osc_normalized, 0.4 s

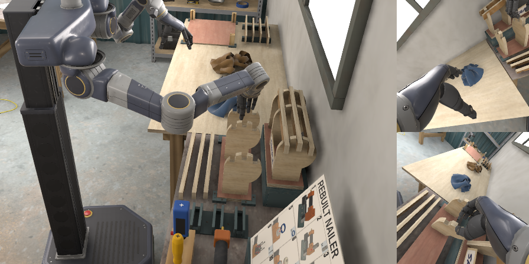R 590 -76 1005, -2 -1 -100, 12 99 -2, 26, tips 15 26 125, 21 67 125, 5 67 125, -12 67 121, -27 69 109. L 371 287 1104, 0 0 -100, -100 0 0, 96, tips 15 12 123, 21 -106 124, 4 -106 125, -13 -107 122, -28 -104 102. Base. Camera 290 -1307 1816, 10 81 -58, 99 -10 3

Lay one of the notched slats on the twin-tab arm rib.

[0.001, -0.001, 0.008, 0.000, 0.000, 0.000, 0.21, -0.006, -0.055, 0.010, 0.000, 0.072, 0.016, -0.003, 0.046, 0.010, 0.006, -0.045, -0.025, 0.003, -0.014, -0.002, 0.000, 0.000, 0.000, 0.000, 0.000, 0.000, -1.00, 0.000, 0.000, 0.000, 0.000, 0.000, 0.000, 0.000, 0.000, 0.000, 0.000, 0.000, 0.000, 0.000, 0.000, 0.000, 0.000, 0.000, 0.000]
